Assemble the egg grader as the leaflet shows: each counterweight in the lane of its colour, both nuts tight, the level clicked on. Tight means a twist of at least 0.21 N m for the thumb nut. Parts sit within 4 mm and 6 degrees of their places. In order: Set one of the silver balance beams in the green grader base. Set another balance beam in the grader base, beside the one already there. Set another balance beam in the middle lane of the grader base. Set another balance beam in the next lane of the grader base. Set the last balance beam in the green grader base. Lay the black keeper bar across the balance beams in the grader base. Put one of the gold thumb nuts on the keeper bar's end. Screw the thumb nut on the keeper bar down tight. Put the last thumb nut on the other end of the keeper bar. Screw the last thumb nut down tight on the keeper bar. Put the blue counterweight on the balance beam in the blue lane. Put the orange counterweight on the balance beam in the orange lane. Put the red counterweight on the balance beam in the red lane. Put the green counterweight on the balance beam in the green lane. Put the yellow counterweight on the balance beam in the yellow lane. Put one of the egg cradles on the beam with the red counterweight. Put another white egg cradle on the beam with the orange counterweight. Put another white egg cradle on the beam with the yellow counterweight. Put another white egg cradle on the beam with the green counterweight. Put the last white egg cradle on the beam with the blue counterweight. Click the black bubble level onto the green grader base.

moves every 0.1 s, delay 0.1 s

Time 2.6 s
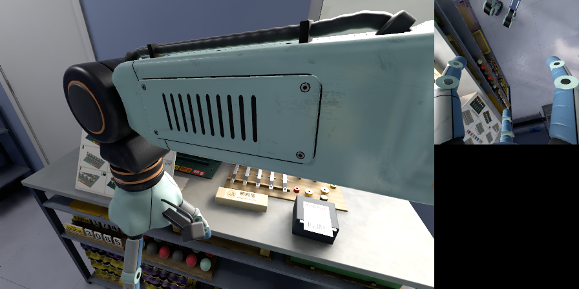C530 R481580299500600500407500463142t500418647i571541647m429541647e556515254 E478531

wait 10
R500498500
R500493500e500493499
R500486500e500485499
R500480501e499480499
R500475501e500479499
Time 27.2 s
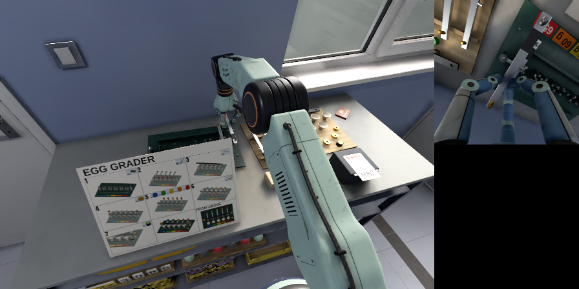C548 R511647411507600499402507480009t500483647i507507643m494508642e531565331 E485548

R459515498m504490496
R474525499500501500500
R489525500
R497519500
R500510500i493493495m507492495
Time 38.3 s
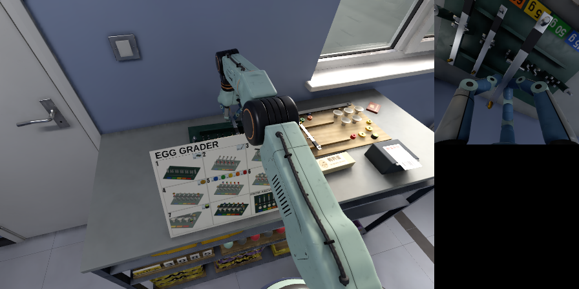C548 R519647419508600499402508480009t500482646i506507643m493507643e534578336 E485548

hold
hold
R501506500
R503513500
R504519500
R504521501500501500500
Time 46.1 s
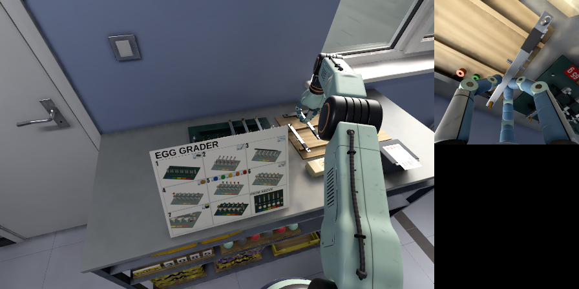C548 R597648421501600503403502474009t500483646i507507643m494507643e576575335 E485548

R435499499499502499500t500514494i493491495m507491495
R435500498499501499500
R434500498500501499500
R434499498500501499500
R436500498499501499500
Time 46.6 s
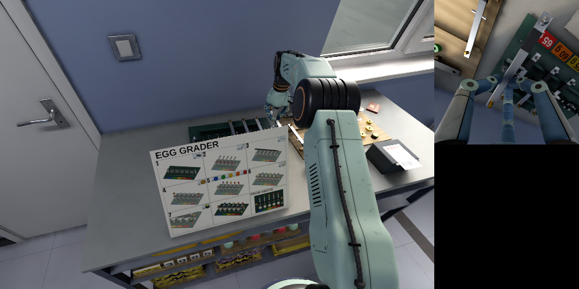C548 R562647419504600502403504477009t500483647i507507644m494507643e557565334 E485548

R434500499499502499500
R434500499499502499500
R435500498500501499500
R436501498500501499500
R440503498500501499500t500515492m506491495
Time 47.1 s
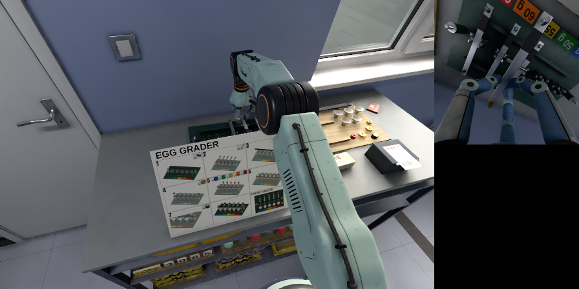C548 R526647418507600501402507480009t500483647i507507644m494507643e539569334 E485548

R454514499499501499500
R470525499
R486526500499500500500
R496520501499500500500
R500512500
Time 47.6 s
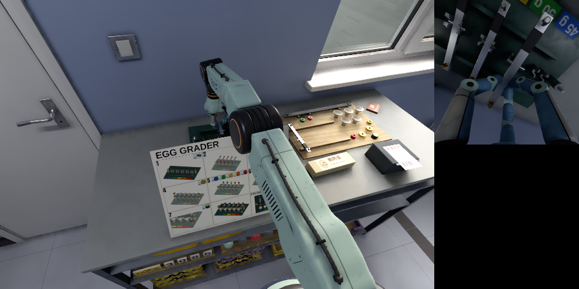C548 R505655417508600499402508481009t500483647i507507644m494507643e527585336 E485548

R501504500
hold
hold
hold
R500502500
R500504500
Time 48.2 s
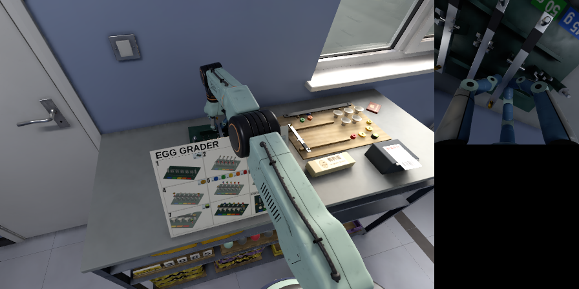C548 R505658417508600499402508481009t500483647i507507644m494507643e527588336 E485548

R500506500
R500506500
R500505500
R500505500
R500506500
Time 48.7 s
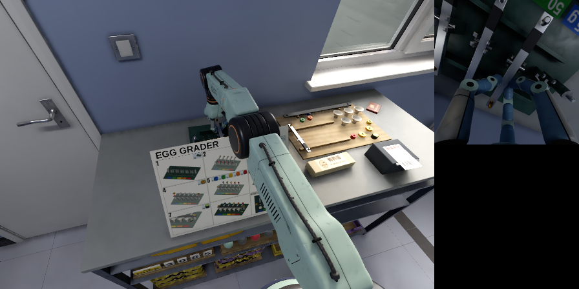C548 R505661417508600498402508481009t500483647i507507644m494507643e527590336 E485548

R500506500i494490495m505490496
R500505500
R500505500
R500505500t500514494i492492494m508492494
hold
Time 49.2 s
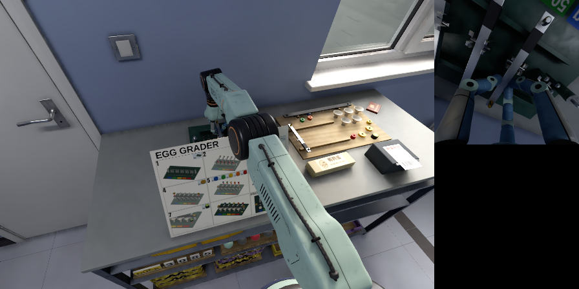C548 R505664417508600499402508481009t500483647i507507644m493507644e527591337 E485548

hold
hold
hold
Rt500508497i495495497m504495497
R500499500t500501500i499500500m501500500
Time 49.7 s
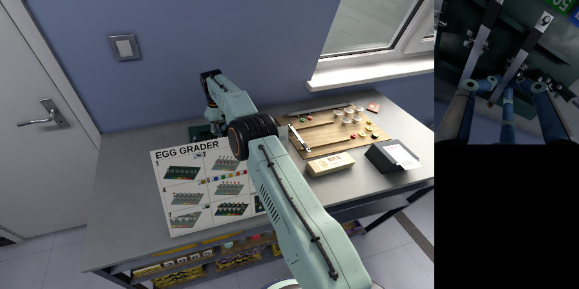C548 R505665417508600499402508481009t500482647i507507644m494507644e527592337 E485548

R500498500t500498500i502501500m498501500
R500497500t500497499i503502500m497502500
R500490500
R501481500
R502469500t500501500i504501501m496501501
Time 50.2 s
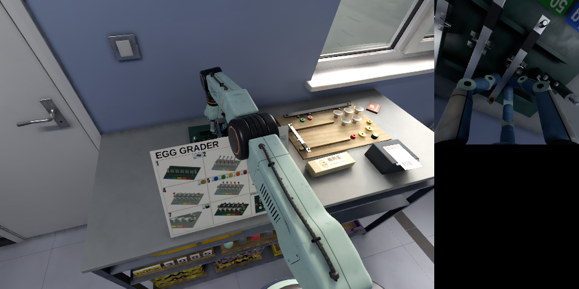C548 R505661417508600499402508481015t500479647i509509644m491509644e527591336 E485548

R506463500t500496500i509503502m491503502
R526468500500499501500i510503502m490503502
R549481499t500497500m492502502
R561491499500499502500i505501501m495501501
R564497499500498502500
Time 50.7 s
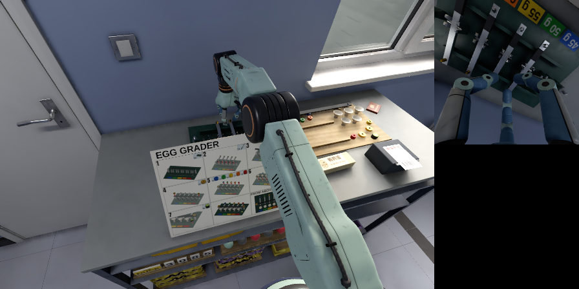C548 R520647417507600499402507480031t500475647i519512646m481512646e534575335 E485548

R564500499500498502500
R565500499500498501500
R565499500500499501500
R565500500500499502500
R565500499500498502500
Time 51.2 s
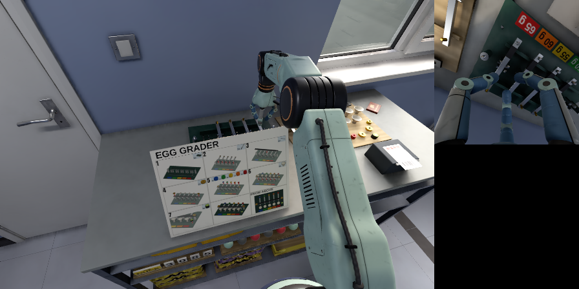C548 R555647417503600499403503477033t500475647i521512646m479512646e552564334 E485548

R565500499501498501500
R564502500501499501500
R560506499500499501500
R545517500500499501500
R529527500
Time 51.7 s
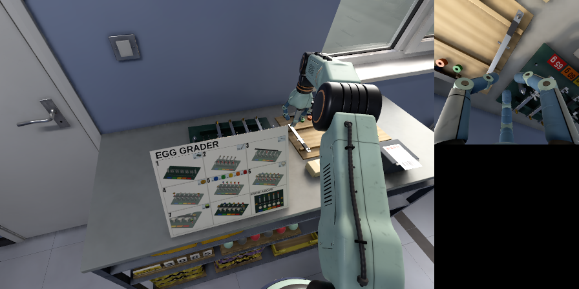C548 R588649417500600500403500474033t500475647i521512646m479512646e570568334 E485548

R514528500
R504520500
R500510500
hold
hold
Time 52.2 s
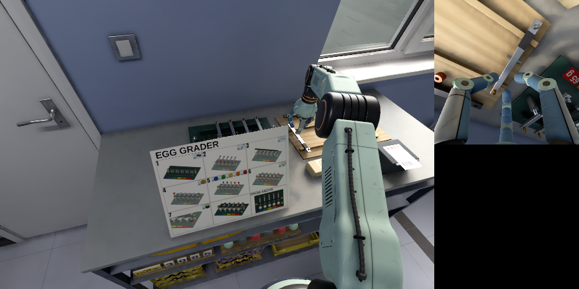C548 R594659417500600500403500474033t500475647i521512646m479512646e575575335 E485548

R499509500
R499517500
R499520500
R500516500t500506500i495497500m505497500
R500510499t500502499i498499499m502499499
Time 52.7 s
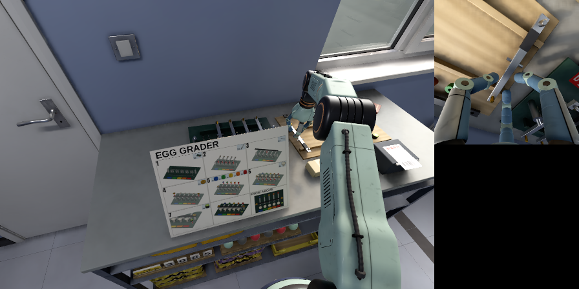C548 R593666417500600500403500474032t500476647i521512647m479512646e575578336 E485548

R500504499t500506498i492496497m507496497
R500501500t500505500i496498500m504498500
Rt500503501i498499501m502499501
R500501500t500497501i499499502m501499502
R500502500i502500501m503498501
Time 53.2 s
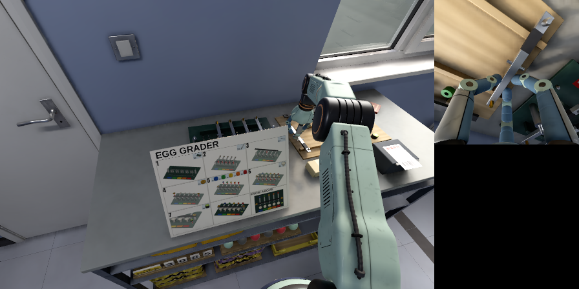C548 R593668417500600500403500474020t500481647i515509646m485510646e575579336 E485548

Rt500505498i497497498m503497498
Rt500512496i490494494m509494494
Rt500516494i485491491m513492491
Rm512491492
Rt500514494i492492495m508491495
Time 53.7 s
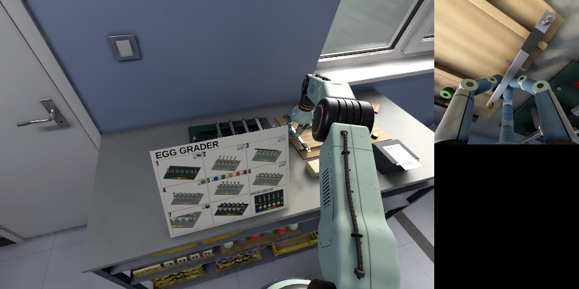C548 R593668417500600500403500474010t500483646i507508643m493508643e575579337 E485548

Rt500514493i496492497m504492497
R500498500i497492497
R500491500t500515493i497491497m504491497
R500481500
R499469500t500514493m503490497
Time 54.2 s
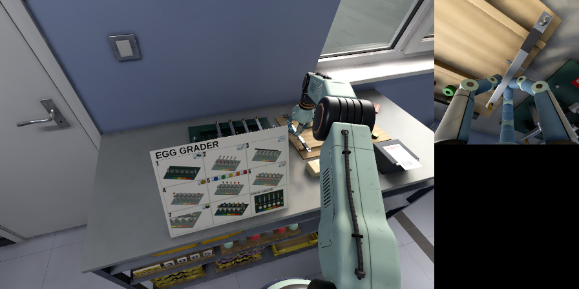C548 R593666417500600500403500474009t500483647i508507643m493507643e575579336 E485548

R495460500
R478460501
R459468502500501499500t500515492i497491496m502490496
R444482503500501498500
R437494502500502498500i498491497m501490497
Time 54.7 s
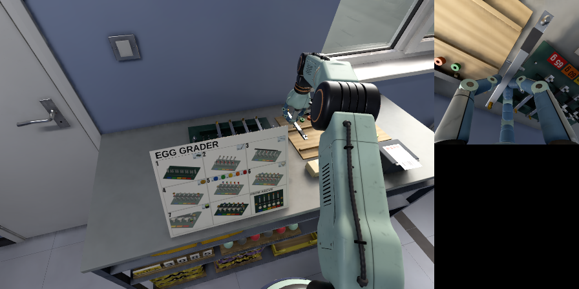C548 R581647418501600501403501475009t500482647i507507643m493507643e569567334 E485548

R435500503499502498500
R435500503499502499500t500516492i499491498
R434500503500502499500
R434500502501502498500
R434500502500502498500i500490497m500490497
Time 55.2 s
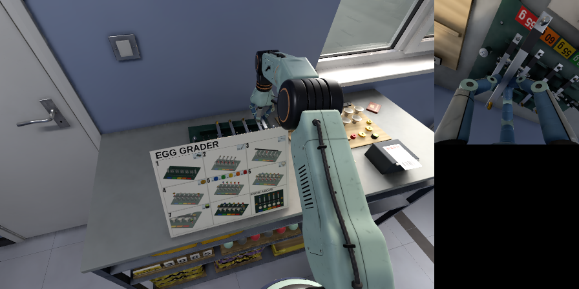C548 R546647419505600500402505479009t500482647i508506644m493507643e551565334 E485548

R437500503
R445501503500501499500
R455501502500501499500t500517491i501491498m499490498
R466500501500501499500
R478500501
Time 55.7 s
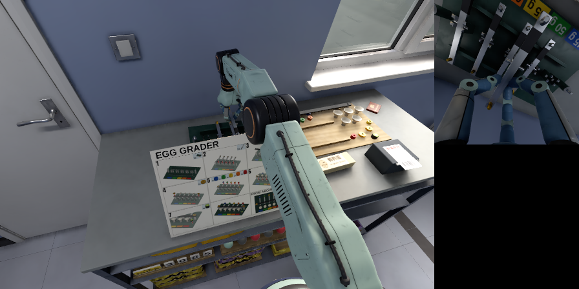C548 R516647420508600500402508481009t500482647i508506644m492506643e535577336 E485548

R490500501
R497500500
hold
hold
B500502500
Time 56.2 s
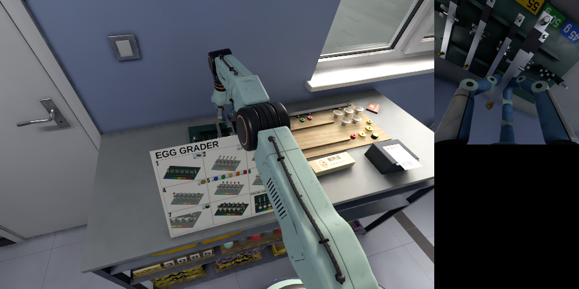C548 R512647420508600500402508481009t500482647i508506644m492506643e531583336 E485548

R500500500501501500500 B500507500
B500515501
R498499499500500500500 B500523501
B501529501
B501531501
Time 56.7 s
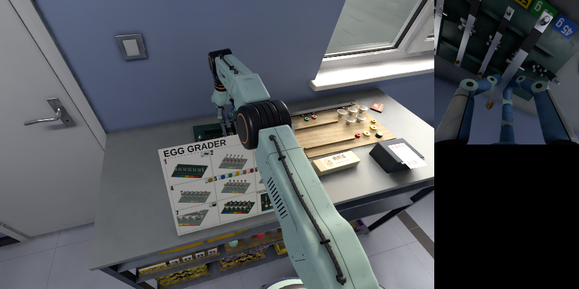C548 R512647420508600501402508482009t500482647i508506644m492506643e533581336 E485548

B500531502
B500528501
B500524501
B500517501
B500509501
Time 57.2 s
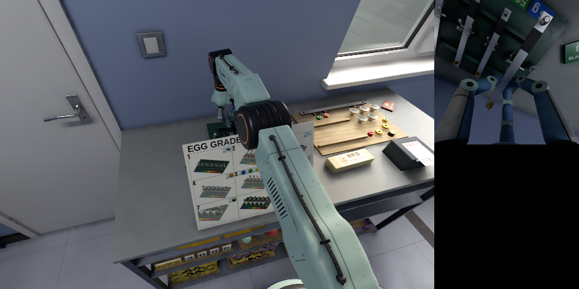C548 R512647420508600501402508482009t500482647i508506644m492506643e533581337 E485548

hold
hold
hold
hold
hold
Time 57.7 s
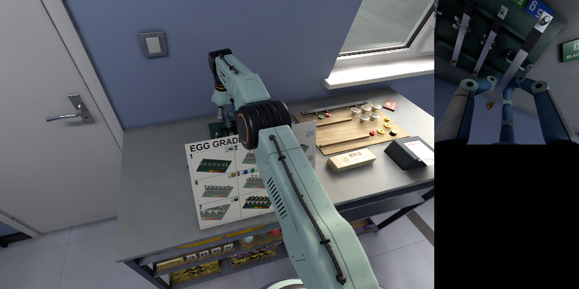C548 R512647420508600501402508482009t500482647i508506644m492506643e531581336 E485548

hold
hold
R501506500
R501513500
R502519501499500500500
R502522501
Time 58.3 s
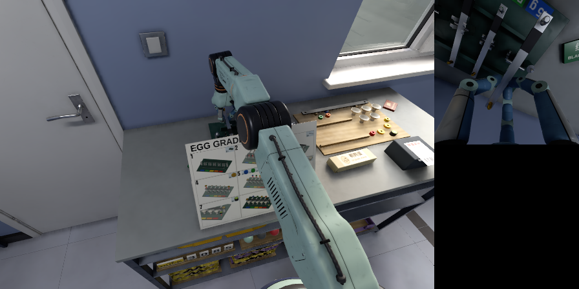C548 R513650420508600501402508482009t500482647i508506644m492506643e531582336 E485548

R502520501499500499500
R502514500
R501507500
R500502500
hold
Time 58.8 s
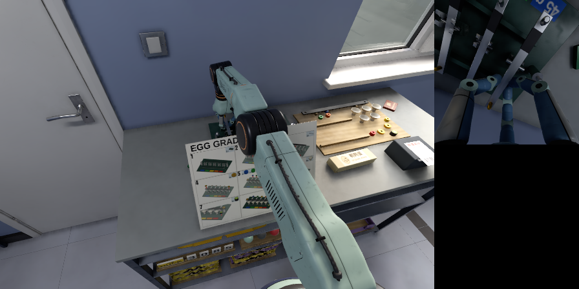C548 R514658420509600499402508482009t500482647i508506644m492506643e532588337 E485548

hold
hold
R500502500499501500500
R499504501499501499500
R499506501
R499506500500500499500
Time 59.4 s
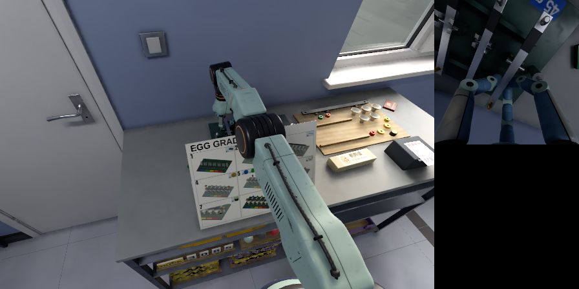C548 R513659420509600498402509483009t500482647i508506644m492506643e531594338 E485548

R500505500
R500506500
R500506500
R500506500
R500506500
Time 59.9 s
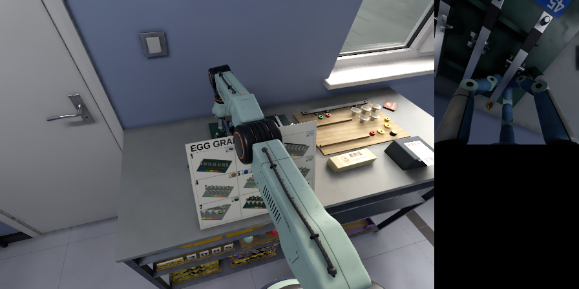C548 R513662421510599498402510483009t500482647i508506644m492506643e531598338 E485548

R500505500
R500505500
R500505500
hold
hold
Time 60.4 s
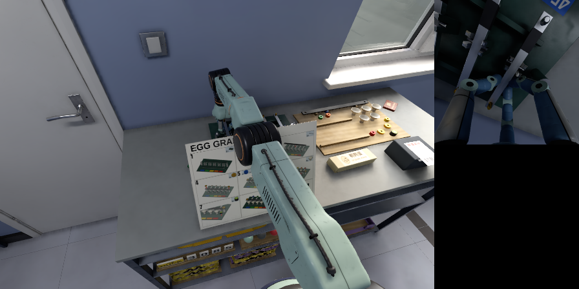C548 R513665421510599498402510483009t500482647i508506644m492506643e531600338 E485548

hold
R500499500t500514493i499495499m501495499
Rt500505498i500497500m500497500
R500499500t500499500i501500500m499500500
R500498500t500497500i502501500m497500500
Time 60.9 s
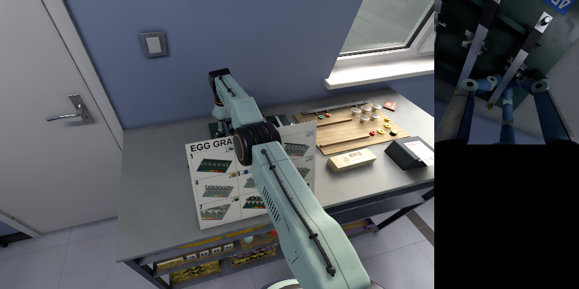C548 R513665421510599498402510483010t500482647i508507644m492507644e531600338 E485548

R500492499
R500484499501500500500i502500500
R500475500m499500500
R500469500502500500500t500501500i503501501m498501501
R500466500i505502502m496502502
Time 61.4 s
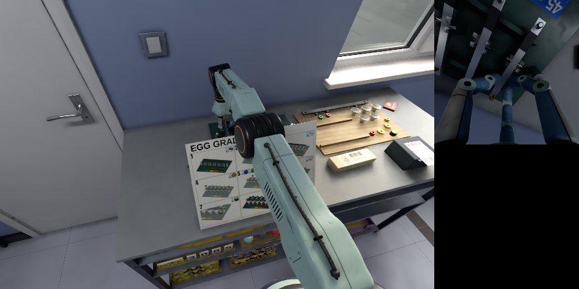C548 R513659421510599499402510483015t500479647i510508644m490507644e531591338 E485548

R500466500502500501500i505502502m495502502
R500476500i505501502m495502502
R500482500
R500492500
hold
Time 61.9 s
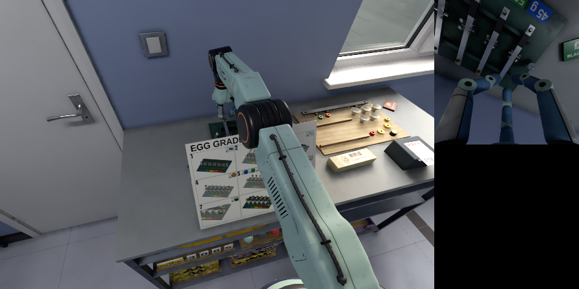C548 R513644421509600502402509483022t500480647i516509646m484510646e531580336 E485548

R500500500m499500500
hold
hold
B500499500
B500497500
B500494500
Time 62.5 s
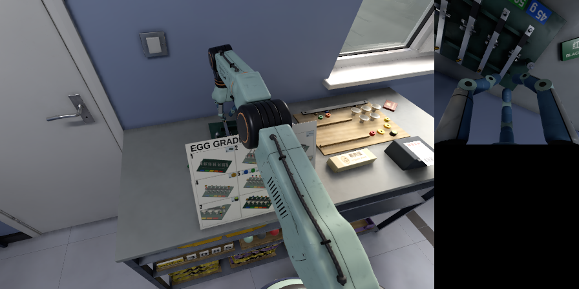C548 R513643421509600502402509483023t500480647i517509647m483510646e531580336 E485548

B500492500
B500490500
B500487500
B500485500
B500483500
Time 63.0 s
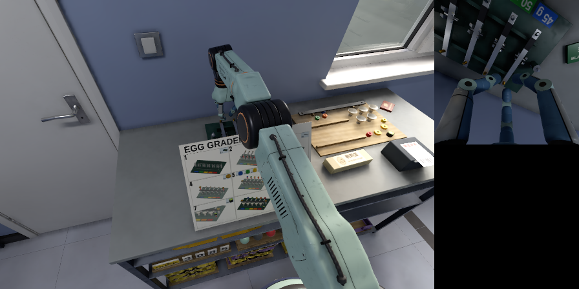C548 R513643421509600502402509483023t500480647i517509647m483510646e531580336 E485548

B500481500
B500479500
B500477500
B500476500
B500474500
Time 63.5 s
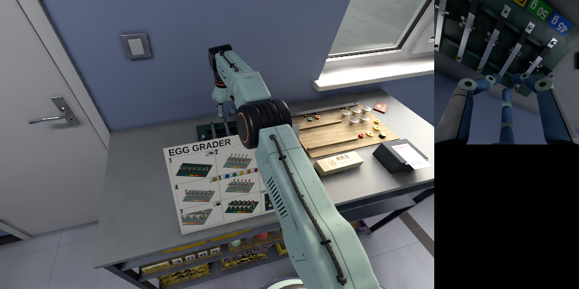C548 R513643421509600502402509483023t500480647i517509647m483510646e530580336 E485548

B500472500
B500470500
B500468500
B500467500
B500466500
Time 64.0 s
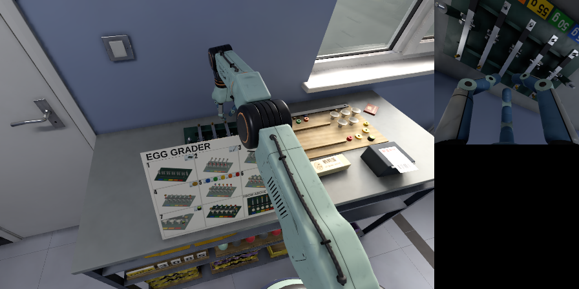C548 R513643421509600502402509483023t500480647i517509647m483510646e530580335 E485548

B499465501
B499464501
B500462500
B500462500
B500461500
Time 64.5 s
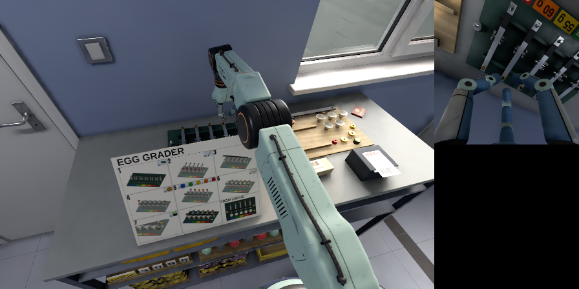C548 R513643421509600502402509483023t500480647i517509647m483510646e529580336 E485548

B500460500
B500460500
B500460500
B500459500
B500460500
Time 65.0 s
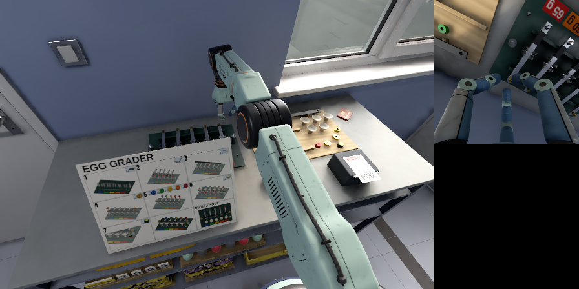C548 R513643421509600502402509483023t500480647i517509647m483510646e529580335 E485548

B500460500
B500460500
B500460500
R500500500 B500461500
B500462500
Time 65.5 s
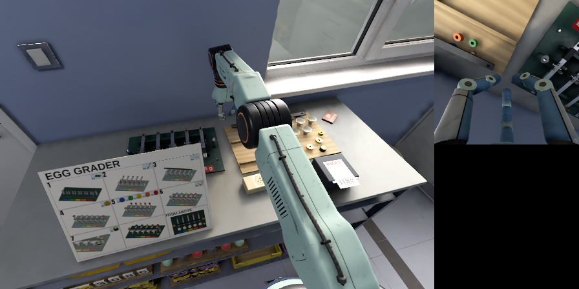C548 R513643421509600502402509483023t500480647i517509647m483510646e529580335 E485548

B499462500
B499463500
B500463501
B500465501
B500467500
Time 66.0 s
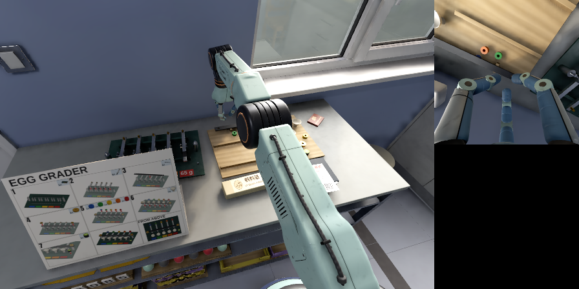C548 R513643421509600502402509483023t500480647i517509647m483510646e529580335 E485548

B500468500
B500469500
B500470500
B500472500
B500474500
